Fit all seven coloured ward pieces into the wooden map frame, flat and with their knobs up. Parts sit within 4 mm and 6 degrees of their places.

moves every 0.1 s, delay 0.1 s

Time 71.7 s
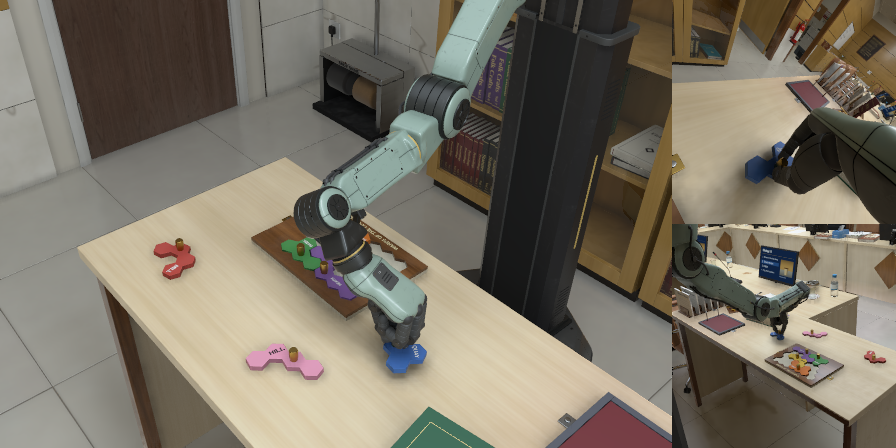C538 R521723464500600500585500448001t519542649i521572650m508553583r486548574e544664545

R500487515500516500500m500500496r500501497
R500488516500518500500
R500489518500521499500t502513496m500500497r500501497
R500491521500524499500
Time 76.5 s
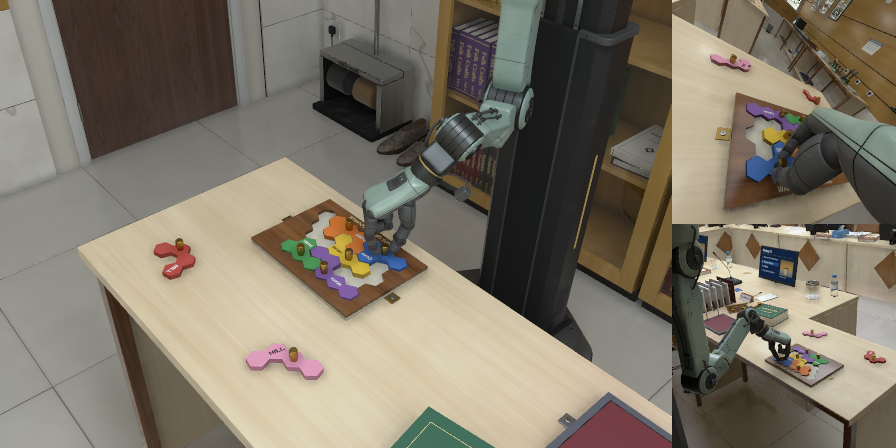C538 R521728527496600500401496488005t520540649i521574650m508554576r486552568e592694608

R500489499t500492500i499507500m500498503r500498503
R498484496500501500500t500493500i499505500m500499505r500497507
R494481491t500496500m500499509r500497508
R486484479500502500500m500500508r500499507
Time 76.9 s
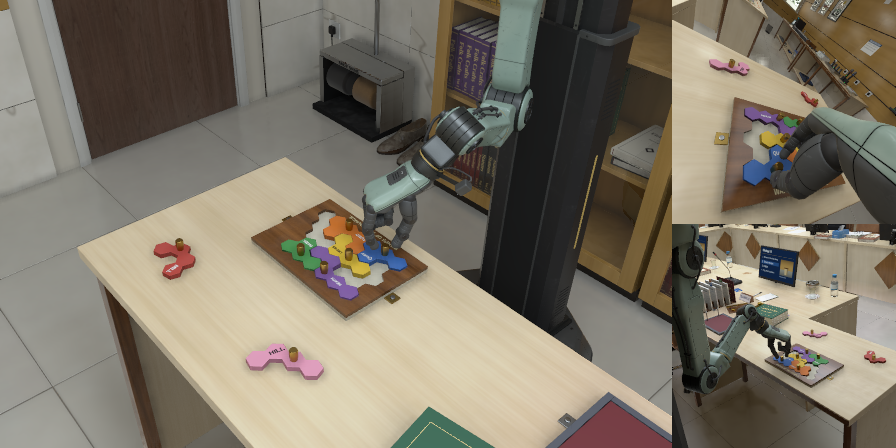C538 R520722525496600500401496489014t520533649i520580650m508553580r486549573e589695604

R479489467500503500500r500500505
R474495458500504499500m500500503r500500503
R470499453500504499500m499500503
R468500450500504499500
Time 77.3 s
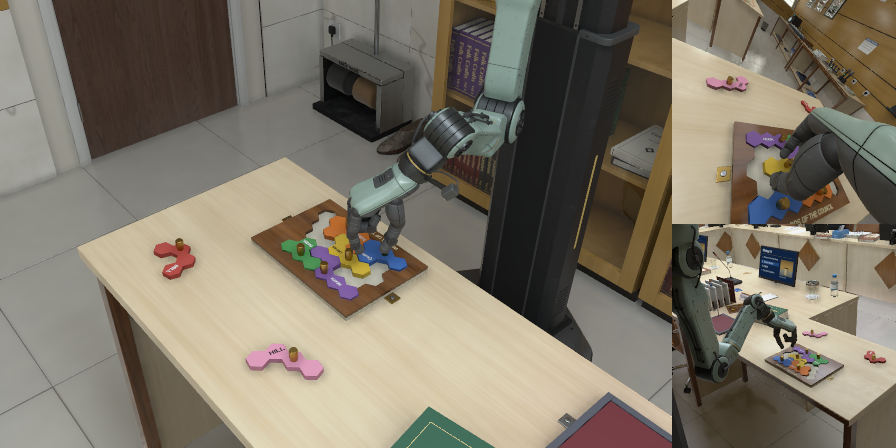C538 R510718510497600500400497494014t520533649i520580650m508552587r486549579e579692584

R469500450500504499500m500500502
R469499451499505500500
R470500453499505500500
R472501457499504500500
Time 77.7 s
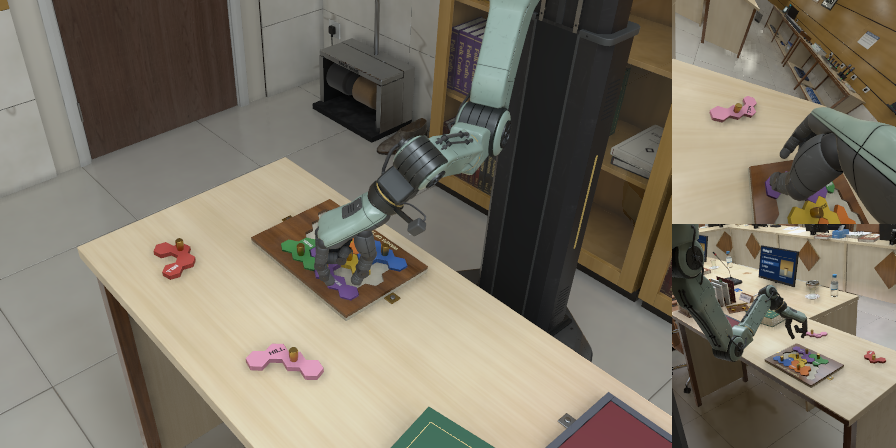C538 R496718488498600501400498501014t520533649i520580650m508552589r486549579e566683562

R474502460499503500500
R477502464499503500500
R480503468499503500500
R482504471499502500500
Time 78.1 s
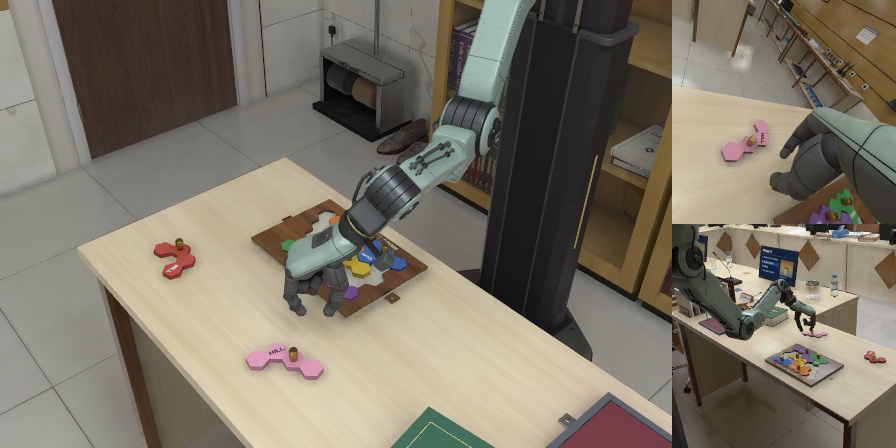C538 R485719471500600501400500506014t520533649i520580650m508552589r486549579e557670546

R484506475499502500500
R487508481499502500500
R492508488
R496507494
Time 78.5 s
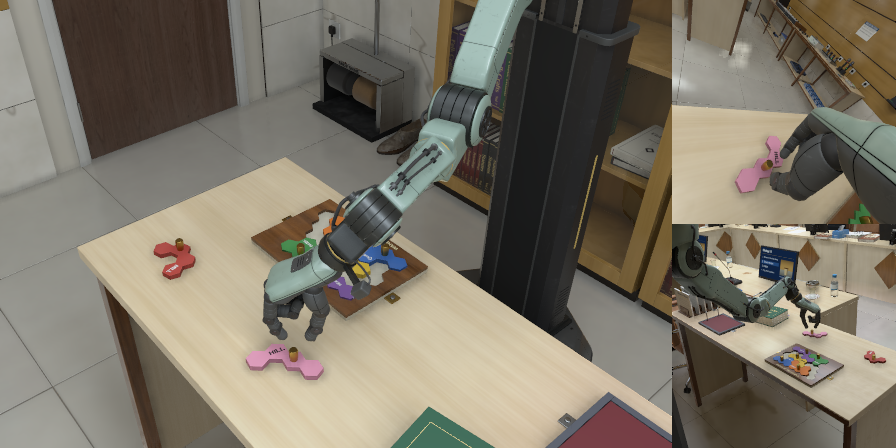C538 R478722461501600501400500509014t520533649i520580650m508552589r486549579e551659536

hold
hold
hold
hold
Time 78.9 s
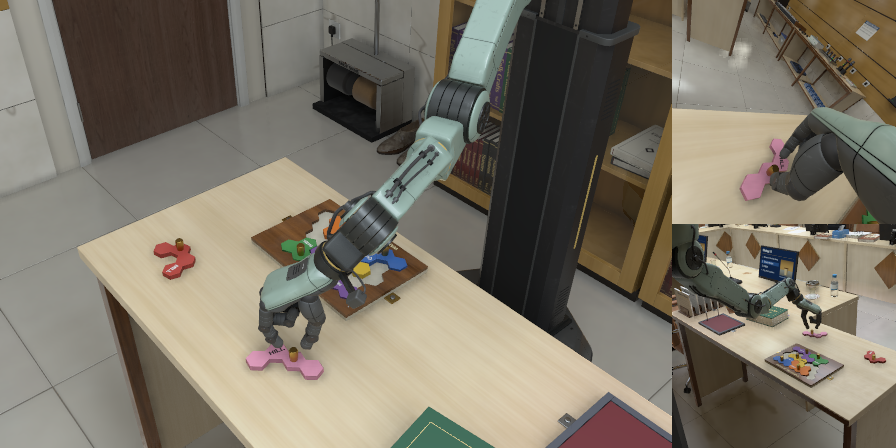C538 R478723460500600500400500509014t520533649i520580650m508552589r486549579e551659536

R500506500t500504500i500496500
R500512500t500505500i501494500
R500514500t500505500i501494500
R500513500t500504500i501494500
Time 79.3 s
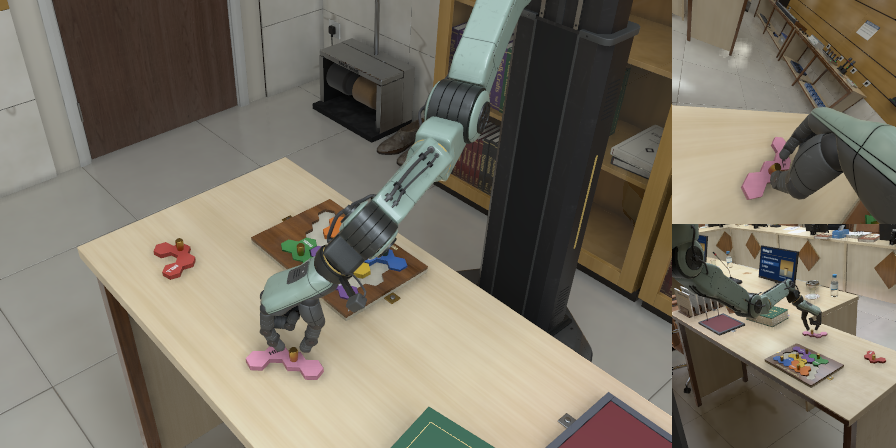C538 R478727460500600500400500509008t520537649i521576650m508552589r486549579e550658535

R500510500t500504500i501494500
R500506500t500504500i501494500
Rt500502499i500497499
Rt501507497i501493497m500500498r500500499
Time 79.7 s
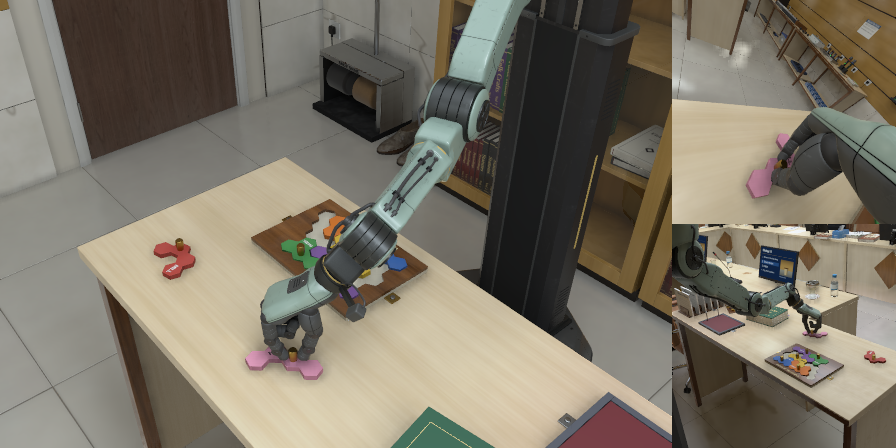C538 R478730460500600500400500509003t520539649i522571651m508552589r486549579e550657535

Rt501512496i501489496m500500496r500500496
Rt501513496i502488496
R501497502m500500496r500500496
R501491503500499500500m500500496r500500497
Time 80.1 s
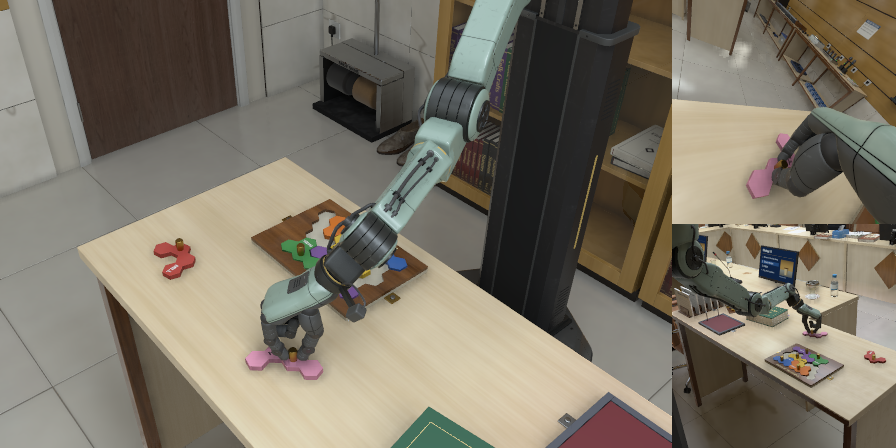C538 R478730460500600500400500509002t519540648i522570650m508552586r486549575e551658535

R500486508500496500500m500500496r500501497
R501484513500493500500m500500496r500501497
R502484517500491500500
R502486521500488500500t502512497m500500496r500501497
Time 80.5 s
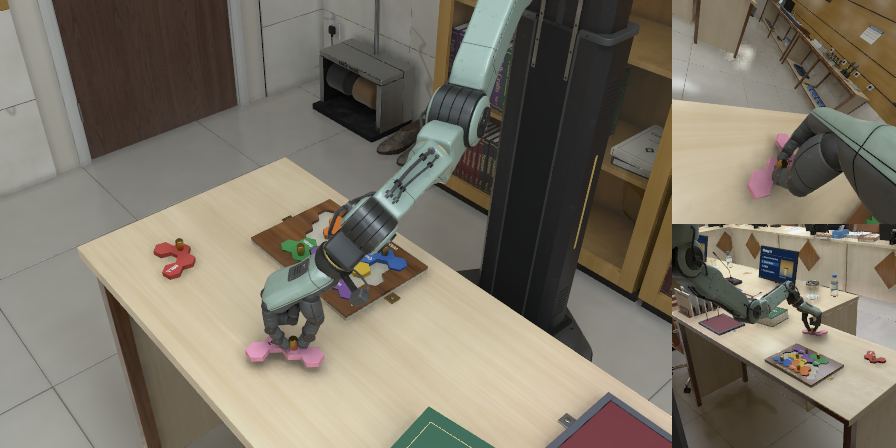C538 R478724464500600500400500501002t519540648i522570650m508553580r486550571e553667543

R502490526500486500500
R503492528500486500500
R503492529500484500500m500501498r500501498
R504493535500481499500
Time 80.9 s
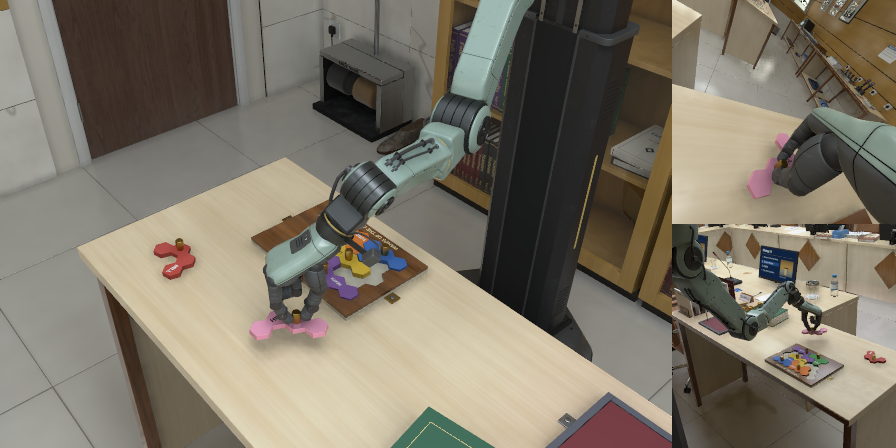C538 R479719475499600499402499480002t520541648i522570650m508553577r486551569e557678558

R504495540500479499500
R504496544500476500500
R505497547500474500500
R505499548500474500500
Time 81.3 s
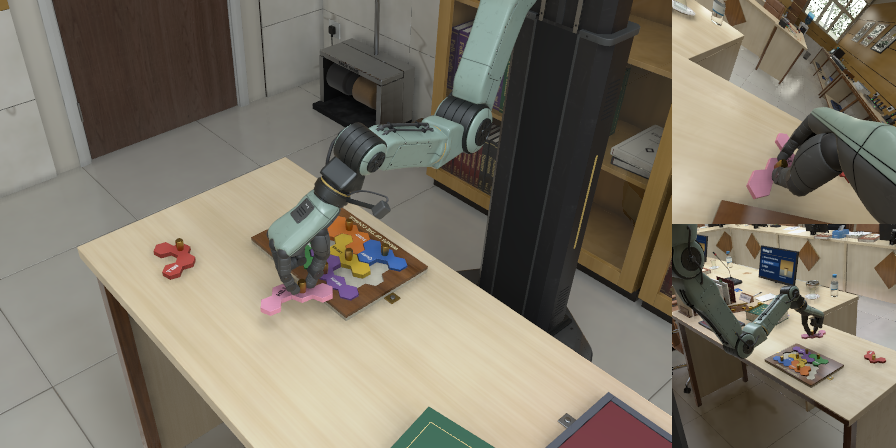C538 R481717494499600499415499448002t520541648i522570650m508554576r486551568e562687576

R505500549500474500500
R505500549501473499500
R504501550501472499500
R504501551500472499500
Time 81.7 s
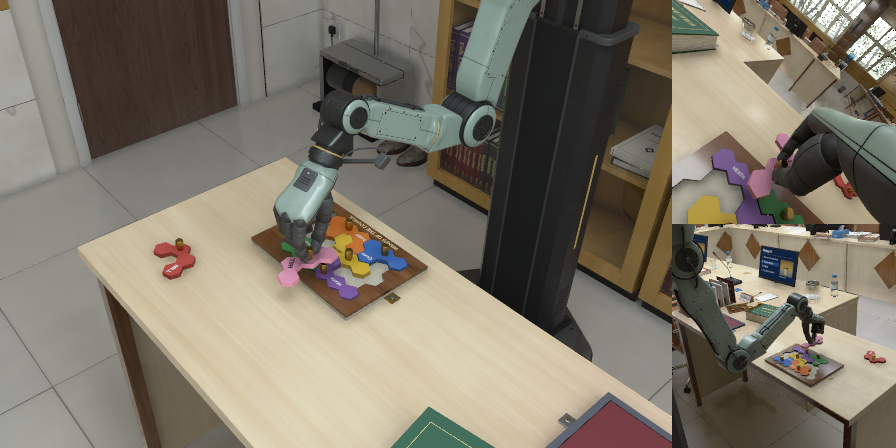C538 R484716515499600499443498418002t520541648i522570650m508554576r486551567e565691589

R505501552500472499500
R505501553500471499500
R504503550501472499500
R503506544501476499500
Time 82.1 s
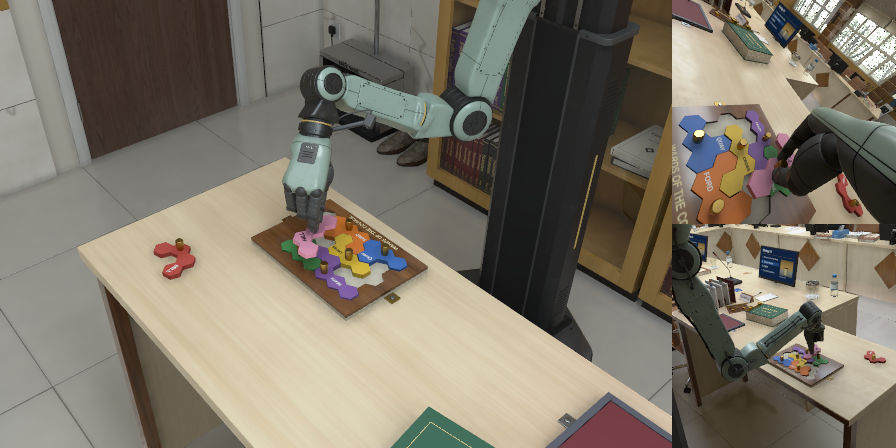C538 R487717538498600497484497401002t520541648i522570650m508554576r486551567e563691596

R503511533501482498500
R502516523501487498500
R501515513501493499500
R500511505501497499500
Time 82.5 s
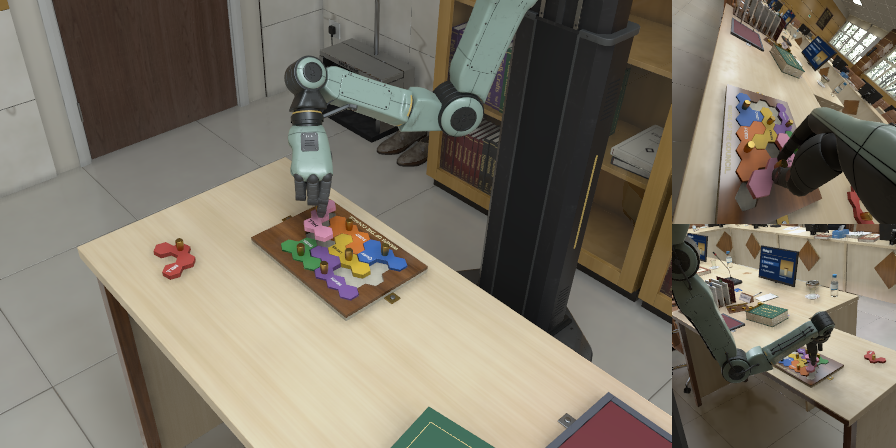C538 R488722552500600497509497400002t520541648i522570650m508554576r486551567e561691598

R500506502
hold
hold
R500500500501501500500
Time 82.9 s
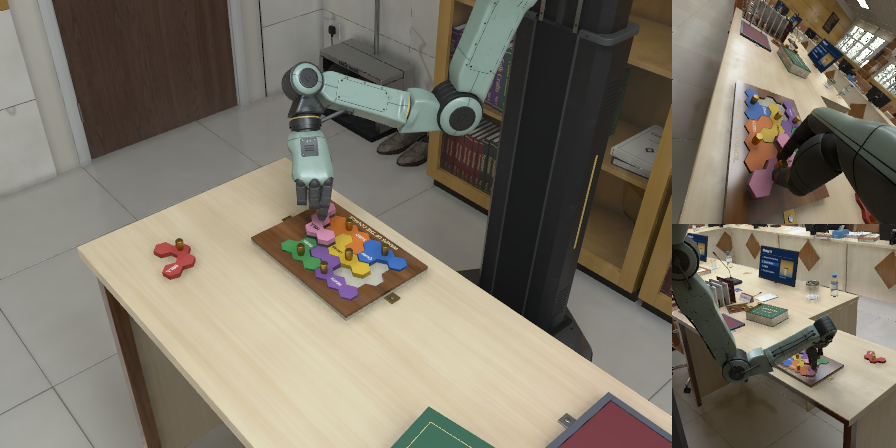C538 R488724552500600498510498401002t520541648i522570650m508554576r486551567e561691598

hold
R500501500
R500503500
R500505500
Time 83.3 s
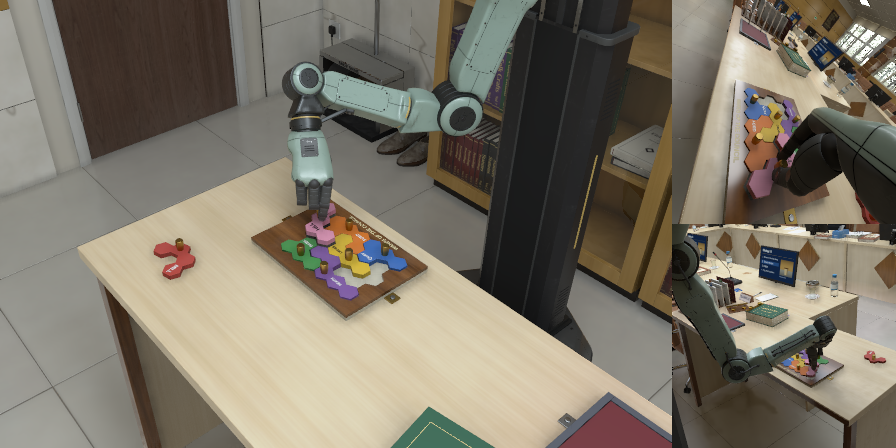C538 R488724552500600499510499400002t520541648i522570650m508554576r486551567e561691598

R500505500
R501505500
R501506500500501500500t503512497
R500505500
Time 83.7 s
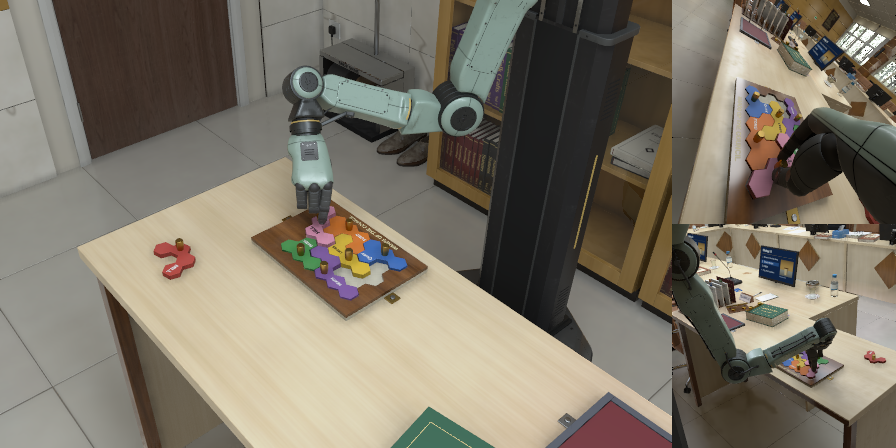C538 R488727552500600499509499400002t520541648i522570650m508554576r486551567e562691598

R499503500
R499502500
R500501500
hold
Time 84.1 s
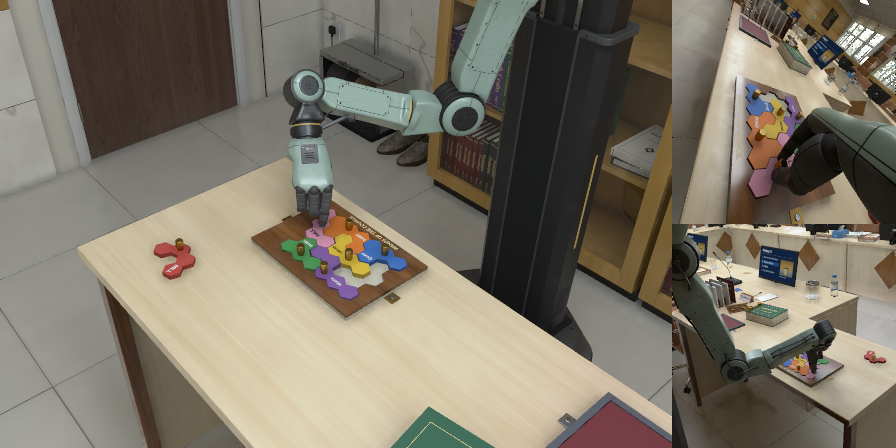C538 R488728552500600499509499400002t520541648i522570650m508554576r486551567e562691598

hold
Rt501506498i500494498
R500500500t499500500i500500501
Rt500499500i500501500
hold
R500500500t501499500i500501499
R500498500
R500495500t500495500i499505500m500500501r500500501
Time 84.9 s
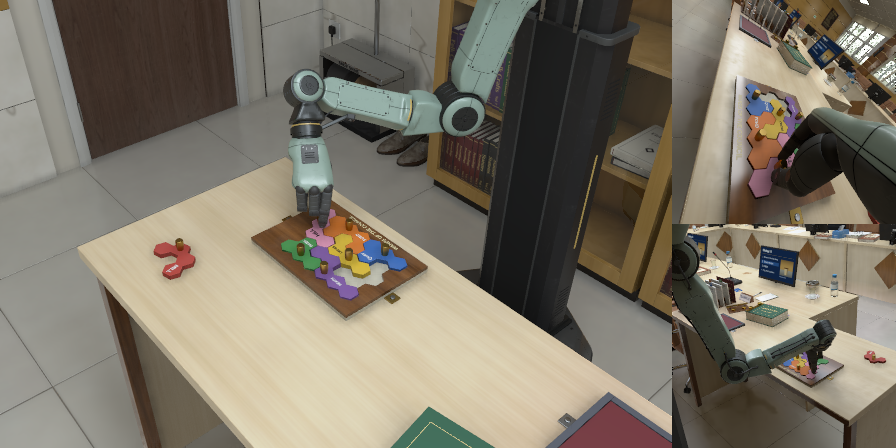C538 R488728552500600499509499400006t520538649i522572650m508554576r486551567e562691598

R499490500t500494500i499507500m500500502r500498506
R496484499500501500500m500499509r500499506
R492480498500502499500m500499506r500499507
R481484495500504499500t499500500m500497506r500499506
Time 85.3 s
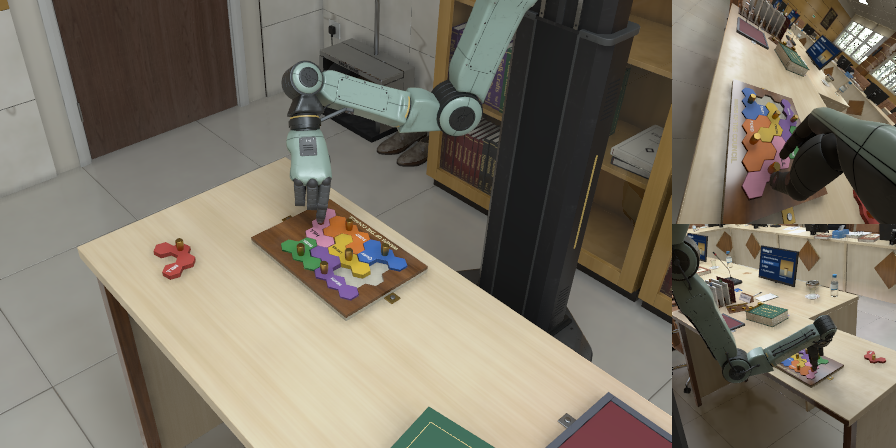C538 R486721552501600499507499400014t520533649i521579650m508552583r486550574e559690598

R467489492500506500500m500498505r500499505
R456495488500508500500r500499503
R449498486500510500500
R447500486500511501500m499501502
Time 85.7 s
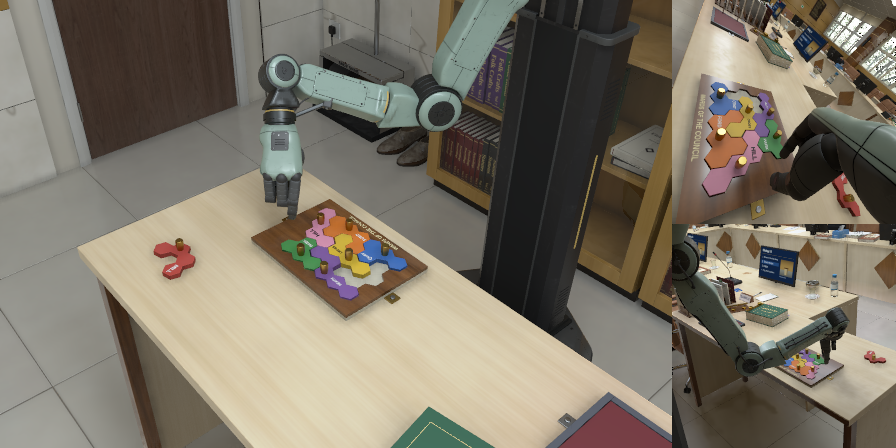C538 R468718547502600499495499400013t519533649i521580650m508550587r486548579e545684595

R446500486500511501500
R445500486500511501500m500501501
R446500486501511502500m500502501
R449501486501511502500
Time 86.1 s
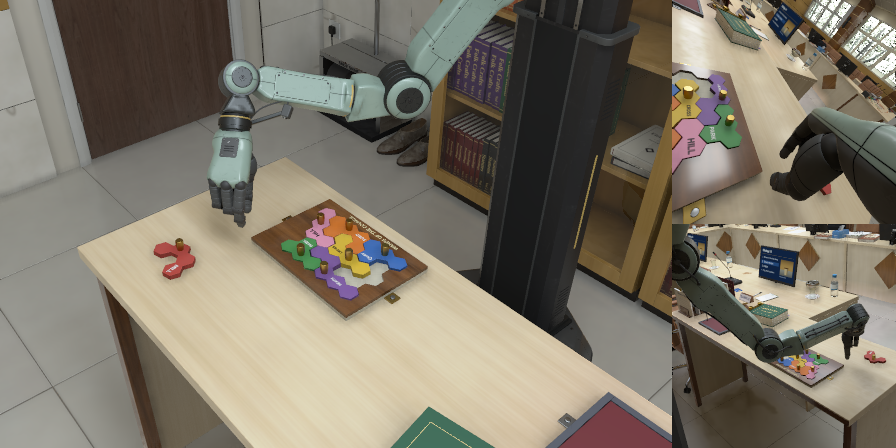C538 R444719541502600500479500402014t519533649i521580650m508552589r486548579e528673590

R453501487500510502500m500501501
R459503489500509502500
R464504491500508502500
R470505492500506502500
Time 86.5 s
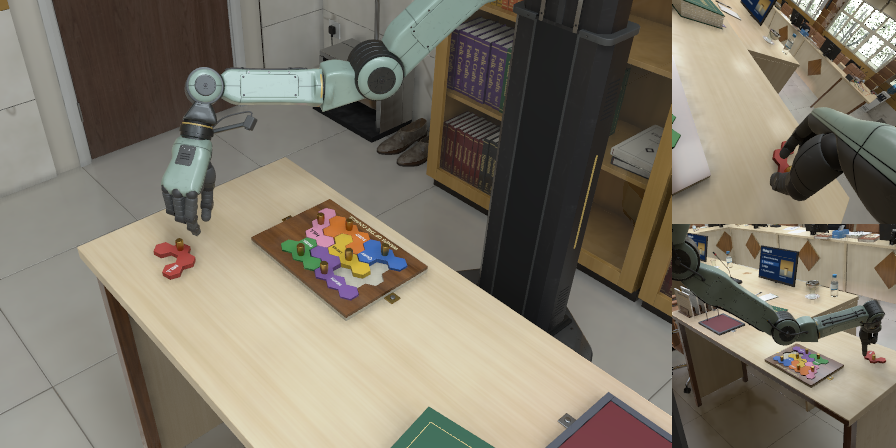C538 R425720537501600500465501406014t519533649i521580650m508552589r486548579e514659586

R475507493500505501500
R484508495500504501500
R492507498
R497505499
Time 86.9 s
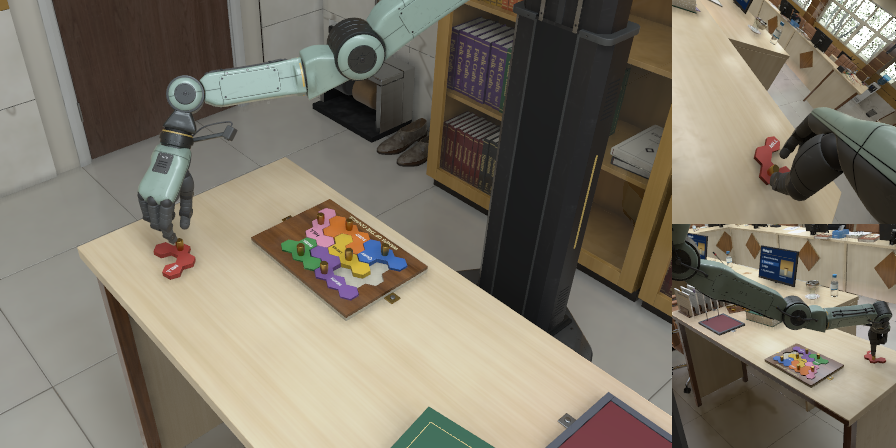C538 R417723535501600500460501408014t519533649i521580650m508552589r486548579e506649584

hold
hold
hold
R500506500t500502500i499498500
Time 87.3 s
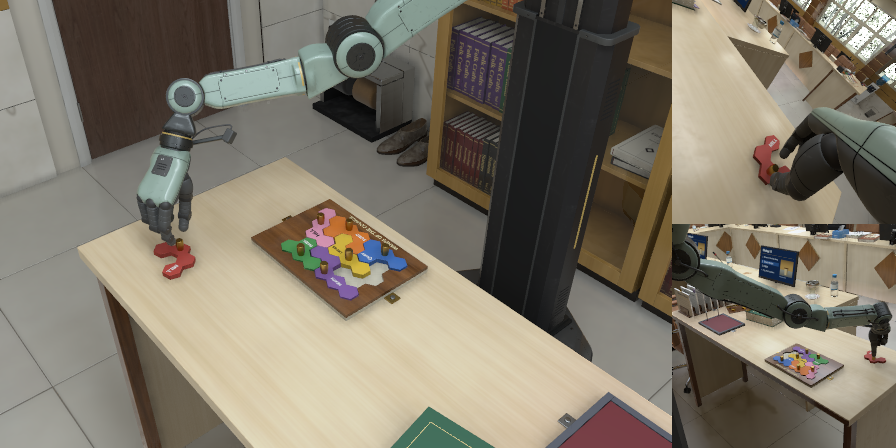C538 R417723535500600500460500408014t519533649i521580650m508552589r486548579e506649584

R500512500t500505500i500495500
R500514499t500505500
R500513499t500505500i501495500
R500510500t500504500i500495500
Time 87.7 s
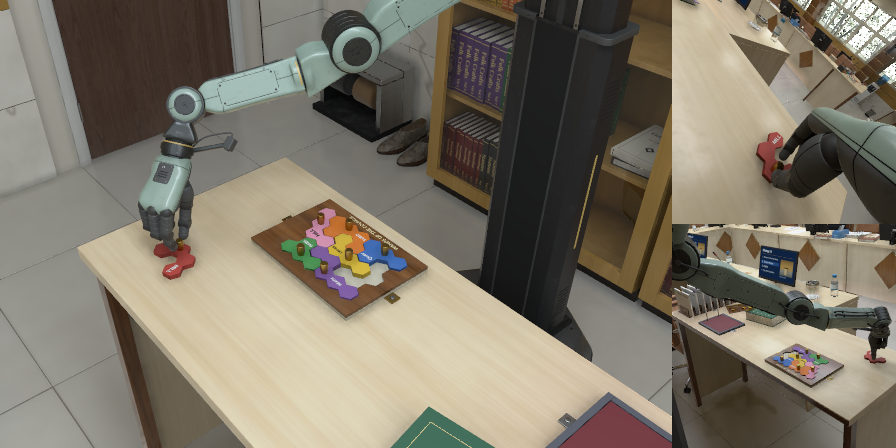C538 R417729534500600500460500408006t519538649i521575650m508553589r486548579e504645583

R500506500t500504500i500495500
Rt500502500i500495500
Rt500504499i500497499
Rt501508497i501493497m500500497r500500498
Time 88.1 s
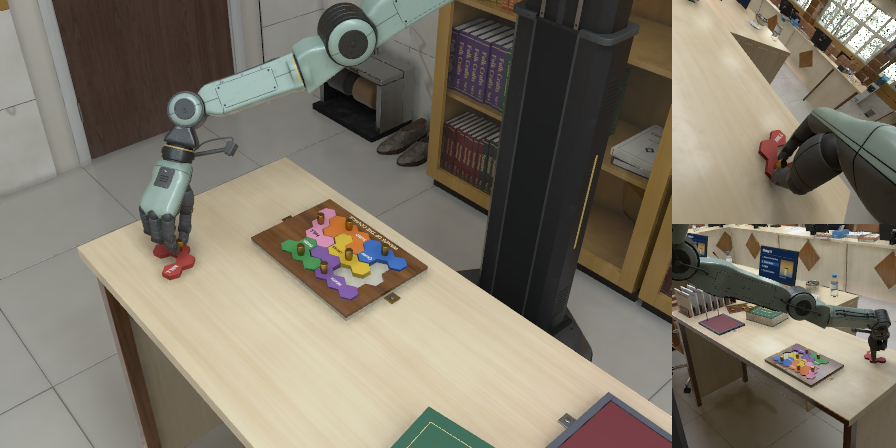C538 R417730534500600500460500408003t519539649i521571651m508553590r486548579e502642583

Rt501513496i502489496m500499496r500500496
Rt501513496i502489496m500500496
R501502501m500500496r500500497
R501501501m500500496r500500497
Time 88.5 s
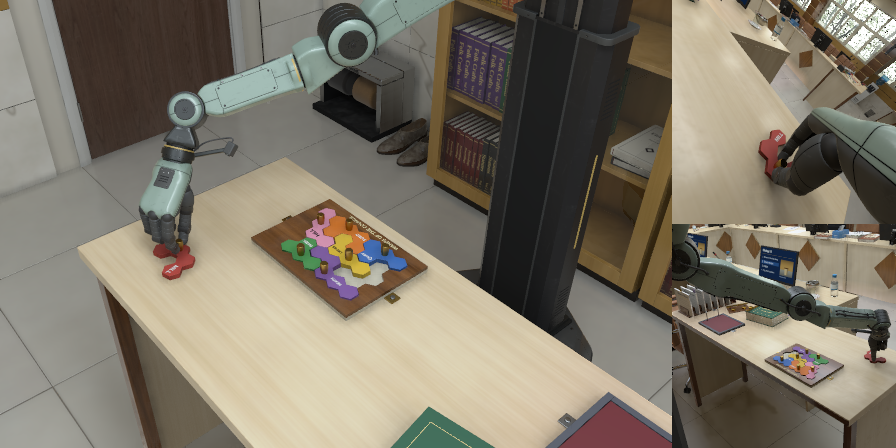C538 R417730534500600500460500408002t520541648i522571650m508553585r486548575e502642583

R501497501m500500496r500500497e502499501
R501488500m500500496r500501497e501489500
R500479500m500500496r500501497e502484500
R500474500e504487501
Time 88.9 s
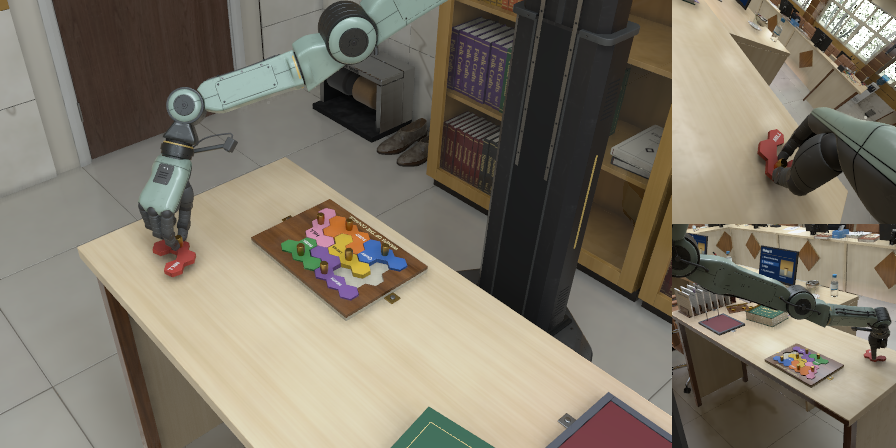C538 R417725534500600500460500408002t519541648i522571650m508553579r486549571e503639583

R501477500m500501497r500501497e504488501
R501481500e502484500
R500485500e498477500
R500491500t503512497m500501499r500502499e495475499
